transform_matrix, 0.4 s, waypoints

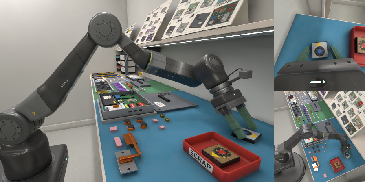R 746 -282 22, 20 -58 -79, -95 -32 0, 72. Base. Camera 322 -582 256, 27 93 -24, 96 -29 -3
matrix: 0.254 -0.947 0.196 0.746 -0.747 -0.321 -0.582 -0.282 0.614 0.002 -0.789 0.022; gripper: 0.072
base: 0.000 0.000 0.000

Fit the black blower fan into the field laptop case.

matrix: 0.254 -0.947 0.196 0.745 -0.747 -0.321 -0.582 -0.282 0.614 0.002 -0.789 0.021; gripper: 0.050
